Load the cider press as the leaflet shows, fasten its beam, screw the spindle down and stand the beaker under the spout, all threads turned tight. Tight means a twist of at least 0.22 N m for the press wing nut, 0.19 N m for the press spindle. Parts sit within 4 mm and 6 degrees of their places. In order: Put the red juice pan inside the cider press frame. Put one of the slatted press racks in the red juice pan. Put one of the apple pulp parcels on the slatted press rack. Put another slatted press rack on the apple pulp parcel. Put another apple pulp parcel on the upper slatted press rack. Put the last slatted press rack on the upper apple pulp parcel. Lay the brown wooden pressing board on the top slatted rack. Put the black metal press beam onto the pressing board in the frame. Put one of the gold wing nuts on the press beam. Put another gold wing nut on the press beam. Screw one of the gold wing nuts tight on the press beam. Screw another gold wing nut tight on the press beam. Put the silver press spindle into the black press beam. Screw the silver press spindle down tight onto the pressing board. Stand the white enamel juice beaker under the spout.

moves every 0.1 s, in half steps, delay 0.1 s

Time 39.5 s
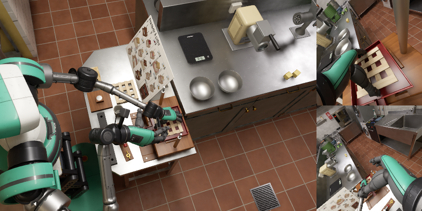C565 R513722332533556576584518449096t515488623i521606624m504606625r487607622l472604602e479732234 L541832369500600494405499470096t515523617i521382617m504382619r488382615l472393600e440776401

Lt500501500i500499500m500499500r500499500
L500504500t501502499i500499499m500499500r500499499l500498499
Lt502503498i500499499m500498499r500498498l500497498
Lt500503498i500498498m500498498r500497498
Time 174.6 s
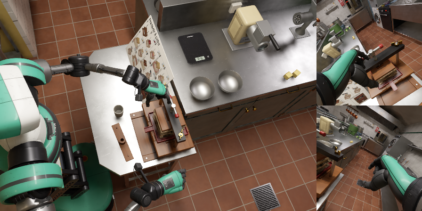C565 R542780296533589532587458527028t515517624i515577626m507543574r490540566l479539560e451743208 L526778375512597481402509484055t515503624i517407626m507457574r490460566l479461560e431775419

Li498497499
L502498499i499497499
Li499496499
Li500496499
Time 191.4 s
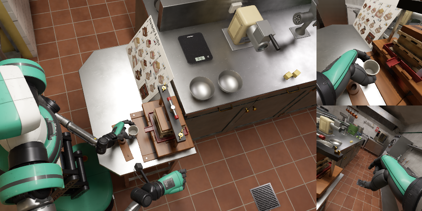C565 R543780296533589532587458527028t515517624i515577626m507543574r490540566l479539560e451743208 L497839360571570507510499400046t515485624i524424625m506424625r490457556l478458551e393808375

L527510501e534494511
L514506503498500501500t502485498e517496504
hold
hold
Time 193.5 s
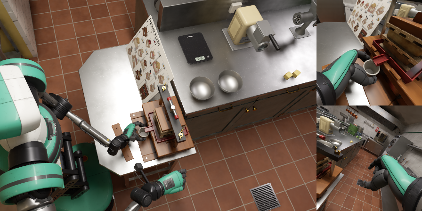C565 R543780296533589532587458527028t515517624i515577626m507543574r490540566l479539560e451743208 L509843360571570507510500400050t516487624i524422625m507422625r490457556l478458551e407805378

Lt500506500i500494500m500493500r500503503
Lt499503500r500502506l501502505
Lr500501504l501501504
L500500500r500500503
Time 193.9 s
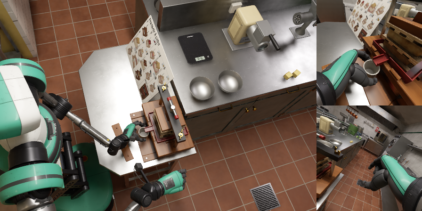C565 R543780296533589532587458527028t515517624i515577626m507543574r490540566l479539560e451743208 L509843361571570507510500400062t516492624i524416625m507415625r490460559l478460552e407805378

Lr500500502l501501503
Lr500500502
Lr500500502l501501503
Lr500500502l500500502
Lr500500502
L497496499r500500502
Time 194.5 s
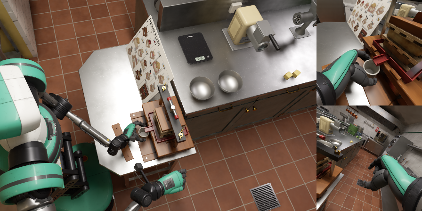C565 R543780296533589532587458527028t515517624i515577626m507543574r490540566l479539560e451743208 L509843360571570507510500400062t515492624i524415625m507414625r490460564l479461559e407805378

L492488498l500500501
L483480496
L477474494502500499500
L471472492
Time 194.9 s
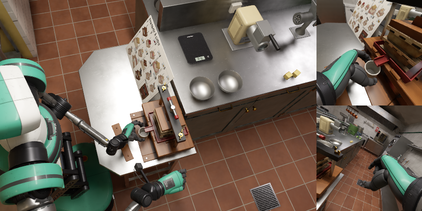C565 R543780296533589532587458527028t515517624i515577626m507543574r490540566l479539560e451743208 L507841360571570506509499400062t515492624i524415625m507414625r490460566l479461560e405805378

L466468489
L466470489
L469476489
L468476495
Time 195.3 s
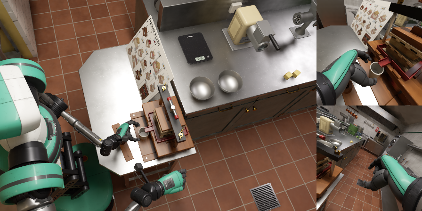C565 R543780296533589532587458527028t515517624i515577626m507543574r490540566l479539560e451743208 L500834358572569507509500400062t515492624i524415625m507414625r490460566l479461560e401807379

L462468501
L451454506e471504521
L438442507
L429434508
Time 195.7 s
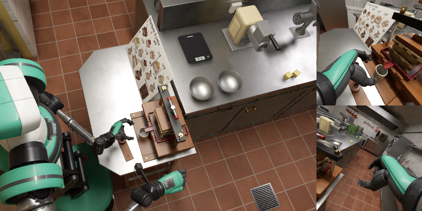C565 R543780296533589532587458527028t515517624i515577626m507543574r490540566l479539560e451743208 L492827358572569507509500400062t515492624i524415625m507414625r490460566l479461560e396808381

L424432509
L429438508
L442448507
L463464505
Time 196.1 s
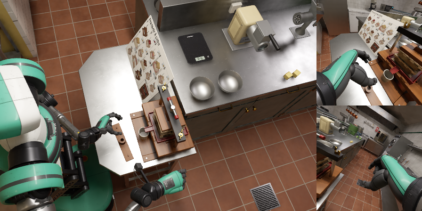C565 R543780296533589532587458527028t515517624i515577626m507543574r490540566l479539560e451743208 L477814360572569506509500400062t515492624i524415625m507414625r490460566l479461560e387808385

hold
L497496502
hold
hold
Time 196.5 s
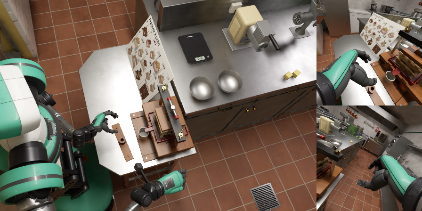C565 R543780296533589532587458527028t515517624i515577626m507543574r490540566l479539560e451743208 L474811360572569507510500400062t515492624i524415625m507414625r490460566l479461560e385808386

hold
hold
hold
hold
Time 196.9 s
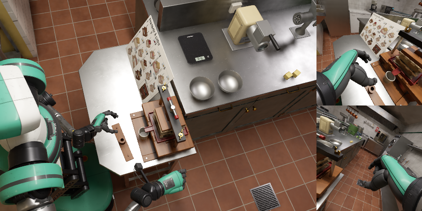C565 R543780296533589532587458527028t515517624i515577626m507543574r490540566l479539560e451743208 L474811360572569507510500400062t515492624i524415625m507414625r490460566l479461560e385808386

hold
hold
hold
hold
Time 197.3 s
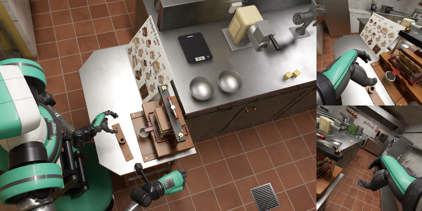C565 R543780296533589532587458527028t515517624i515577626m507543574r490540566l479539560e451743208 L474811360572569507510500400062t515492624i524415625m507414625r490460566l479461560e385808386

done
